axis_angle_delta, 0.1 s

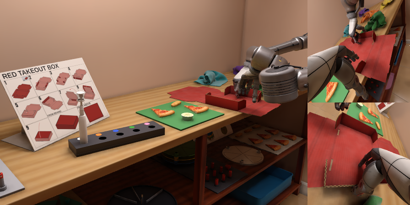R 705 -188 906, -11 -18 -98, 55 81 -21, 44, tips 12 8 132, 17 89 134, 6 47 80, -11 44 72. L 592 59 972, 3 -2 -100, -66 75 -3, 104, tips 9 10 133, 24 -112 135, 6 -113 135, -12 -113 131. Base. Camera 175 1434 1360, 55 -78 -30, -82 -58 0

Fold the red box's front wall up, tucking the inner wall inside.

right position: -0.4 -0.2 -1.7; rotation: -0.78 0.62 -0.04 2.9; gripper: 5.1; thumb: 0.0 0.2 0.1; index: -0.1 1.7 0.0; middle: 0.0 0.0 0.0; ring: 0.0 0.0 -0.1
left position: -4.7 -1.5 -1.6; rotation: -0.65 -0.61 0.46 6.0; thumb: 0.0 0.0 0.0; index: 0.0 0.0 0.0; middle: 0.0 0.0 0.0; ring: 0.0 0.0 0.0
base: 0.0 0.0 0.0
